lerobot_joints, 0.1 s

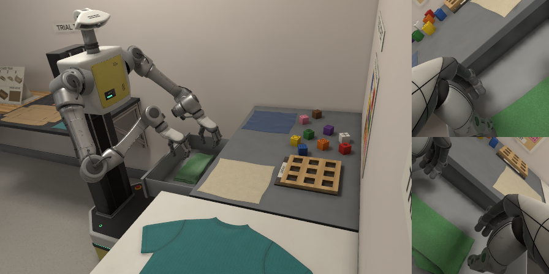R joints 28 30 -58 128 7 -98 67, 502 -79 790, -2 0 -100, 100 8 -2, 42, tips 14 22 134, 25 80 135, 7 80 135, -11 81 131. L joints 30 30 -52 115 15 -89 60, 569 101 759, -9 1 -100, -99 9 9, 43, tips 14 -21 134, 25 -81 135, 6 -80 135, -11 -81 131. Torso joints 677. Base. Camera 1200 -1124 1528, -41 78 -47, 91 41 -11
{"right_j1.pos": 27.8, "right_j2.pos": 30.1, "right_j3.pos": -57.8, "right_j4.pos": 128.3, "right_j5.pos": 7.0, "right_j6.pos": -98.2, "right_j7.pos": 67.2, "right_grip.pos": 41, "right_thumb_x.pos": 13.8, "right_thumb_y.pos": 21.6, "right_thumb_z.pos": 134.3, "right_index_x.pos": 24.8, "right_index_y.pos": 80.0, "right_index_z.pos": 135.4, "right_middle_x.pos": 6.8, "right_middle_y.pos": 79.8, "right_middle_z.pos": 135.1, "right_ring_x.pos": -11.0, "right_ring_y.pos": 80.9, "right_ring_z.pos": 131.2, "left_j1.pos": 30.1, "left_j2.pos": 30.1, "left_j3.pos": -51.7, "left_j4.pos": 115.3, "left_j5.pos": 15.0, "left_j6.pos": -89.0, "left_j7.pos": 60.1, "left_grip.pos": 42, "left_thumb_x.pos": 13.8, "left_thumb_y.pos": -21.2, "left_thumb_z.pos": 134.1, "left_index_x.pos": 24.5, "left_index_y.pos": -80.6, "left_index_z.pos": 135.5, "left_middle_x.pos": 6.3, "left_middle_y.pos": -80.3, "left_middle_z.pos": 135.1, "left_ring_x.pos": -11.2, "left_ring_y.pos": -81.0, "left_ring_z.pos": 131.5, "t1.pos": 676.9, "forward.pos": 0.0, "left.pos": 0.0, "turn_left.pos": 0.0}

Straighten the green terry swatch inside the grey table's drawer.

{"right_j1.pos": 29.7, "right_j2.pos": 30.0, "right_j3.pos": -55.5, "right_j4.pos": 123.8, "right_j5.pos": 11.4, "right_j6.pos": -95.3, "right_j7.pos": 65.0, "right_grip.pos": 41, "right_thumb_x.pos": 13.4, "right_thumb_y.pos": 21.5, "right_thumb_z.pos": 134.3, "right_index_x.pos": 24.8, "right_index_y.pos": 79.6, "right_index_z.pos": 135.5, "right_middle_x.pos": 6.8, "right_middle_y.pos": 79.7, "right_middle_z.pos": 135.3, "right_ring_x.pos": -10.9, "right_ring_y.pos": 80.3, "right_ring_z.pos": 131.3, "left_j1.pos": 29.1, "left_j2.pos": 29.7, "left_j3.pos": -52.2, "left_j4.pos": 113.9, "left_j5.pos": 14.7, "left_j6.pos": -87.7, "left_j7.pos": 60.0, "left_grip.pos": 42, "left_thumb_x.pos": 13.4, "left_thumb_y.pos": -21.0, "left_thumb_z.pos": 134.0, "left_index_x.pos": 24.5, "left_index_y.pos": -80.7, "left_index_z.pos": 135.5, "left_middle_x.pos": 6.2, "left_middle_y.pos": -80.4, "left_middle_z.pos": 135.1, "left_ring_x.pos": -11.2, "left_ring_y.pos": -80.3, "left_ring_z.pos": 131.4, "t1.pos": 676.8, "forward.pos": 0.0, "left.pos": 0.0, "turn_left.pos": 0.0}
